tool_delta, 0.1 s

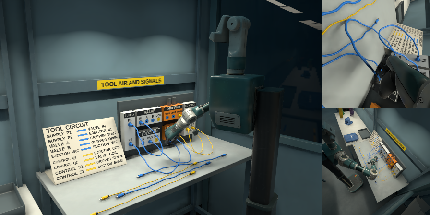R 61 550 1541, -13 79 60, -85 22 -48, 2, tips 16 34 106, 19 58 109, 6 45 63, -10 43 56, -22 42 51. Base. Camera 661, 0 21 98, 100 -1 0

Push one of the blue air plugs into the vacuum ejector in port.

R479541518494499489498t503520489i503480486m500500500r500500500l500500500 B500500500
